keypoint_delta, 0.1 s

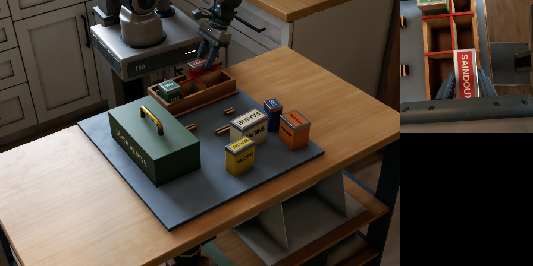R -16 913 1574, -36 90 -24, -55 0 83, 39. Base. Camera 1015, -2 60 80, 100 3 0

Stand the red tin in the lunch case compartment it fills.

R500504500493499511507499491 B500500500
